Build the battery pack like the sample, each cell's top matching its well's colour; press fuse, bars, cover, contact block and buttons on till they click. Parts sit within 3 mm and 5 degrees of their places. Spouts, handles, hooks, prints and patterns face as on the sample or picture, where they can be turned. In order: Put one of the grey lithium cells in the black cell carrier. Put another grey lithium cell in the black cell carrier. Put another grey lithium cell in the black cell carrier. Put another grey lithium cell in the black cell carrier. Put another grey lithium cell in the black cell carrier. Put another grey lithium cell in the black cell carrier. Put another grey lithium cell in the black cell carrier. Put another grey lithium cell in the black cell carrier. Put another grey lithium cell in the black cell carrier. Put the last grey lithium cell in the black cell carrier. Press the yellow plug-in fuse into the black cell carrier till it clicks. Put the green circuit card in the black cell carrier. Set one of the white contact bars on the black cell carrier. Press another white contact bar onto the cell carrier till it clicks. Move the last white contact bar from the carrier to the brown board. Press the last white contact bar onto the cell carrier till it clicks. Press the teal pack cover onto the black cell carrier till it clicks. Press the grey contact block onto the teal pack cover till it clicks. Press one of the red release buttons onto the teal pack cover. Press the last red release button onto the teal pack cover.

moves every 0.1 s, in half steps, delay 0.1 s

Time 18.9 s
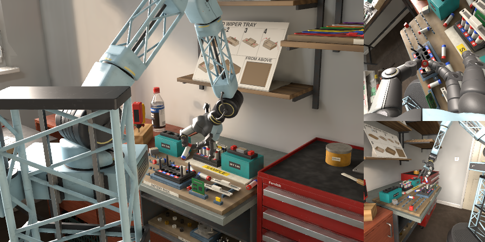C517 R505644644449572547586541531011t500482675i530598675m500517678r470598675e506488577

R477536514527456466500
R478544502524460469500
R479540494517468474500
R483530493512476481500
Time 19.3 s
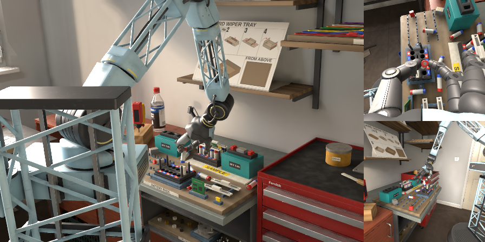C517 R499651648452575546576510564011t500482675i530598675m500517678r470598675e508492579

R489518495506488490500
hold
R501500498500500500500
hold
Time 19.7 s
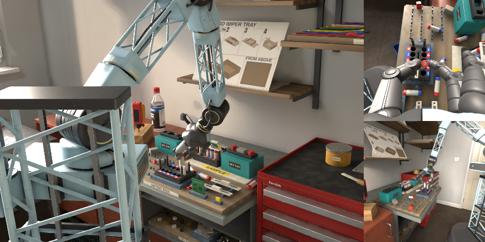C517 R497656647453576545569500572011t500482675i530598675m500517678r470598675e510494580

hold
hold
R500500500501498498500
R500504500503494497500
R498506499505494498500
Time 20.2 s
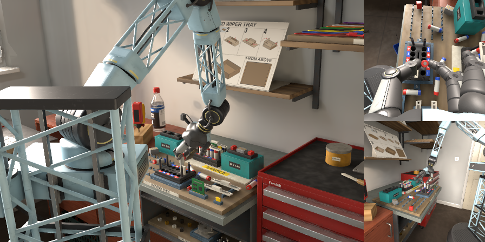C517 R497656647454577545568499573011t500482675i530598675m500517678r470598675e510494580

R500506500505494498500
R501506498503494497500
R500506500503494497500
R500508500
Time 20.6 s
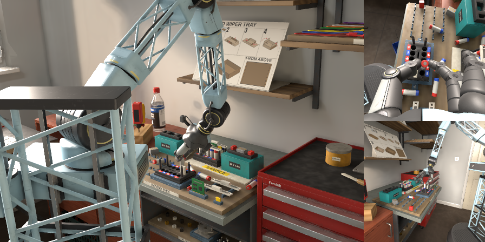C517 R497657647453576545565495576011t500482675i530598675m500517678r470598675e512495580

R500508500
R500508500e499506508
R500508500
R500510500
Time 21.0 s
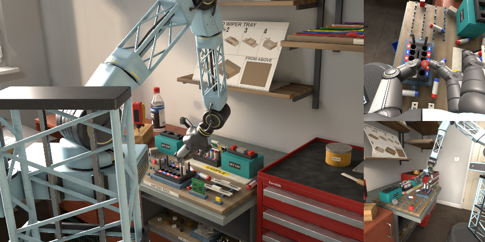C517 R497659647453576545564495577011t500482675i530598675m500517678r470598675e513497581

R500508500
R500508500
R500508500
R500510500t500516494i500499500m500473487
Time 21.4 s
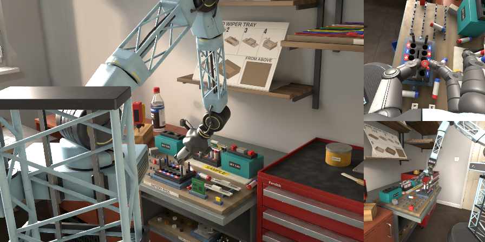C517 R497661647453576545564495577011t500482675i530598675m500517678r470598675e514498581

R500508500
R500506500
Ri500498501
hold
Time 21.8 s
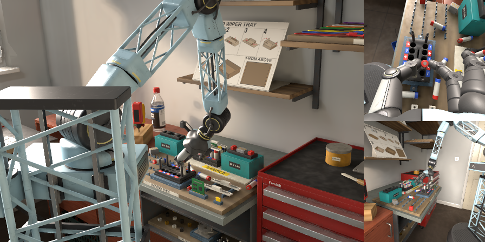C517 R497662647453576545564495577011t500482675i530597675m500517678r470598675e515500582

hold
Rt500508497m500486494
Rt500501500i500501499m500499500
Rt500499500m500501500
hold
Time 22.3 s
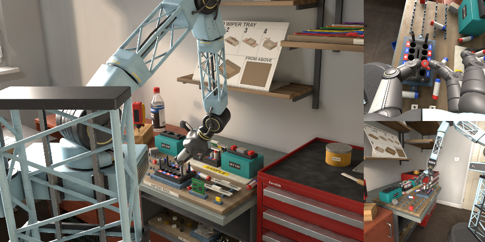C517 R497662647453576545564495577013t500482676i530596676m500518678r470598675e515500582

Rt500499499m500500499
Rt500499499
Rt500496500m500502500
Rt500496500m500503500
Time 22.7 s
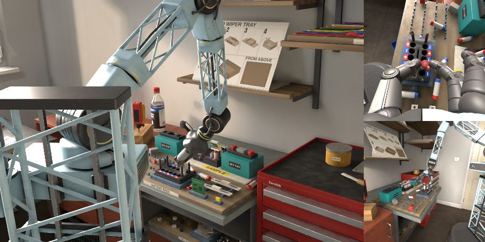C517 R497662647453576545564495577016t500480675i530597675m500520678r470598675e515500582

Rt500496500m500502500
Rt500497500
R500484500
R504456502500502500500
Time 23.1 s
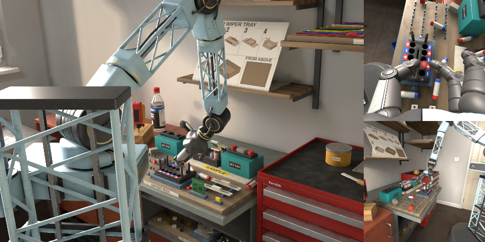C517 R497662647453576545564495577022t500476675i530597675m500522678r470598675e515500582

R514438508500508500500t500496500i500512494m500504500r500512493
R529434518498518499500t500493500i500520488m500507500r500519488
R552442532496532498500t500490500i500520488m500510500r500519487
R573452543496546500500t500488500i500516489m500512500r500513491
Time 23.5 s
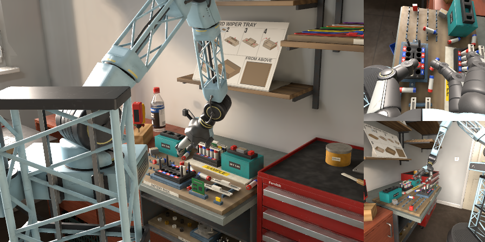C517 R502650650458576549571495570031t500472675i530610668m500526678r470611668e509491578

R587464551494554500500t500488500i500510492m500512500r500509492
R598474557494558500500t500487500i500506495m500512500r500507494
R598484561494560500500t500487500i500504496m500512500
R601496560493562501500t500490500i500504496m500510500
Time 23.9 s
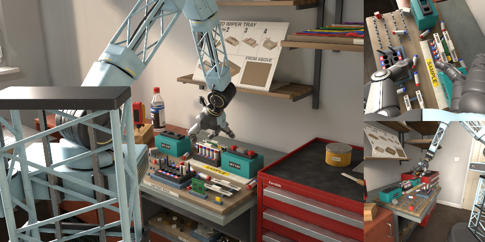C517 R521643661479579557593498537058t500458675i530621660m500540678r470623658e504486576

R599510560492562503500
R596524561492562503500i500505496m500503500
R583530555492554503500
R565530542492542503500i500504496
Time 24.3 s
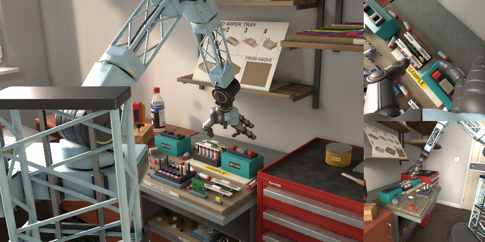C517 R542646674502583556600503493073t500451675i530623659m500548678r470624657e504490582

R551528534490534503500i500501499
R546530531490530503500
R536532530490524504500
R528532522488520504500
